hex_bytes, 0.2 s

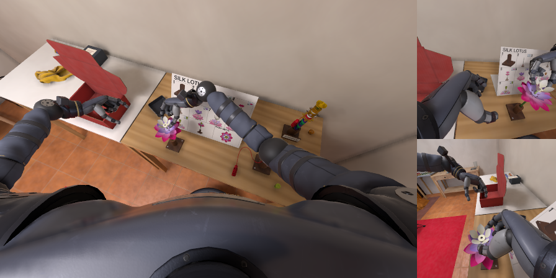R -179 568 338, -43 73 -52, -76 1 65, 23, tips 15 20 124, 15 72 125, 6 43 71, -10 41 64, -21 40 58. L -381 570 378, 69 71 -15, -22 0 -98, 46, tips 15 -5 124, 15 -88 125, 6 -44 74, -10 -40 66, -21 -39 59. Base. Head 0 66. Camera 806, 0 91 41, 100 0 0

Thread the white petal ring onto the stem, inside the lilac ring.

7DB806835800800800C63800800800800800800800800800800800800800800800800800800800800800855800800800800800800800800800800800800800800800800800800800800
